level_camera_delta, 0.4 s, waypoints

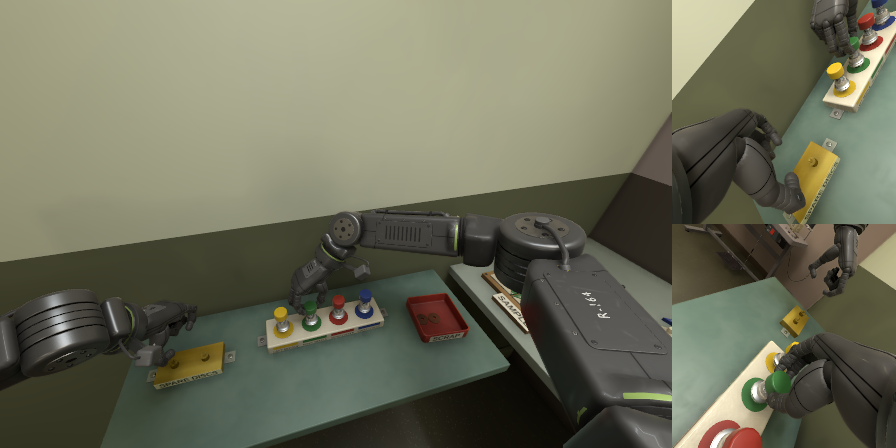R -56 478 379, 1 100 0, -94 1 -34, 20, tips 12 23 104, 20 56 105, 5 55 105, -8 34 50, -17 33 46. L -272 437 269, 0 100 0, -14 0 -99, 24, tips 13 -14 91, 14 -65 92, 5 -37 62, -8 -34 55, -18 -32 50. Base. Camera 1323, 0 56 83, 100 0 0

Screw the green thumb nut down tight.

R500500498501592500485t502520493i499491497m500490496r500500499l500500498 L500500499500499501501t500500500i500500500m500500500r500500500l500500499 B500500500
